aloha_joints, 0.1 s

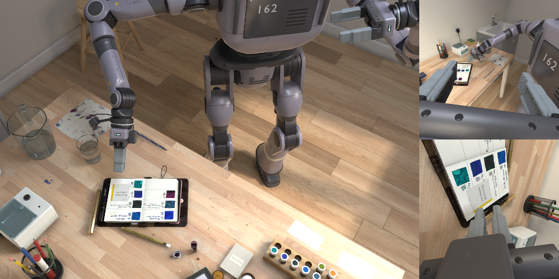R joints -45 75 19 106 34 -33 -42, 414 -547 90, 67 -20 -72, 71 -13 69, 14. L joints 59 31 -20 111 -61 78 -33, 359 76 487, -17 -96 -22, -97 20 -15, 94. Torso joints 387. Camera 1148 -423 1137, -60 13 -79, 19 98 1
[1.024, 0.549, -0.348, 1.943, -1.056, 1.365, -0.583, 1.00, -0.787, 1.304, 0.338, 1.854, 0.596, -0.581, -0.726, 0.15, 0.387]

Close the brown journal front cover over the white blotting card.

[1.023, 0.549, -0.348, 1.943, -1.057, 1.364, -0.584, 1.00, -0.545, 1.285, 0.106, 1.910, 0.431, -0.729, -0.520, 0.48, 0.388]
